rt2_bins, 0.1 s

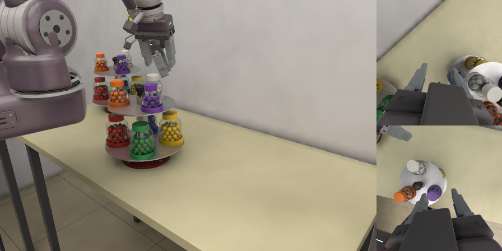R 381 -48 329, 24 18 -95, 59 -81 0, 60. L 517 160 245, 28 -21 -94, -61 -79 -1, 60. Base. Camera -46 -817 493, 52 77 -38, 83 -56 -2

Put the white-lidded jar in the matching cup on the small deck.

0 124 114 131 127 129 128 92 128 128 128 128 128 128 92 128 128 128
